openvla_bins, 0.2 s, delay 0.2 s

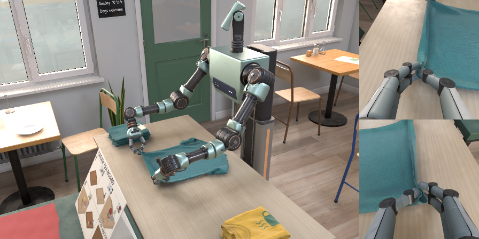R -231 187 1914, 28 93 -22, -93 21 -29, 0, tips 0 -5 142, 12 7 144, -12 6 145. L -103 302 1666, -27 44 86, 87 -27 41, 0, tips 0 5 146, 12 -6 149, -12 -3 146. Base. Camera 1035, -4 -90 -43

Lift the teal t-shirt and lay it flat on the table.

131 124 121 133 149 121 0 128 128 128 128 128 128 128 128 128 126 120 131 136 119 109 0 128 128 128 128 128 128 128 128 128 128 128 128
